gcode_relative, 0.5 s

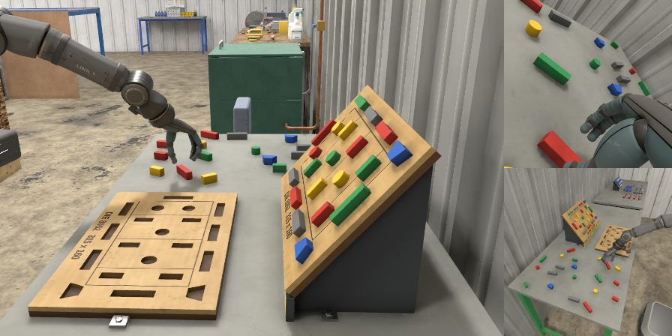R 630 193 50, -1 0 -100, 74 68 0, 36, tips 12 15 105, 17 63 105, 3 63 105. Base. Camera 1030 -879 433, -19 92 -34, 98 20 -1

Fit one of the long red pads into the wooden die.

G91 G1 X-1.1 Y0.1 Z-23.4 A0.0 B-0.5 C0.0 S23.2
M100 (thumb) 0.0 8.1 0.0
M100 (index) 0.0 -6.0 0.0
M100 (middle) 0.0 -5.9 -0.1
